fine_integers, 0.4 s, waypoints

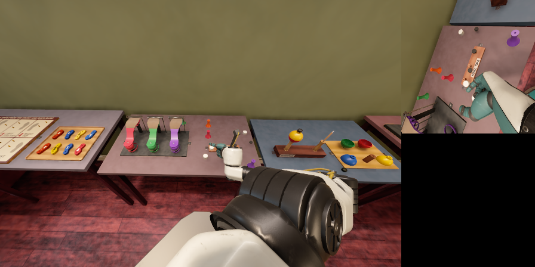R 347 -456 144, 92 5 -39, -25 -69 -68, 22, tips 15 21 125, 15 72 125, 6 44 74, -10 40 66, -21 39 59. Base. Head -44 46. Camera 47 -61 758, 50 -48 -73, -69 -72 0
34749,-45616,14435,-21133,8635,-13754,2203,1475,2077,12465,1527,7171,12512,640,4391,7412,-969,4015,6623,-2114,3949,5949,0,0,0,-7669,8080

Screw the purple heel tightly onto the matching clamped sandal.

32287,-45896,11865,-20089,15282,-9723,2181,1493,2081,12467,1517,7187,12514,630,4358,7335,-975,4022,6651,-2064,3954,5895,0,11,4,-7651,8080
